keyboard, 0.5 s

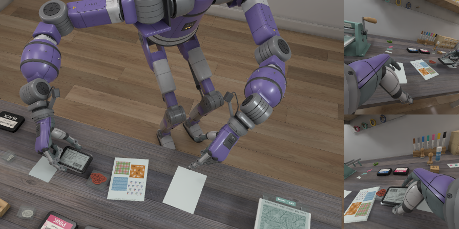R -306 825 487, 66 71 -25, -36 0 -93, 45, tips 15 6 125, 15 86 125, 6 45 66, -10 41 59. L 70 814 498, -69 71 17, 24 0 97, 59, tips 15 4 124, 15 -97 125, 6 -43 74, -10 -40 66. Camera 878, 0 78 62, 100 0 0

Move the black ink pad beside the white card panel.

R> d86 f1 w6 q3 x15 L> x1
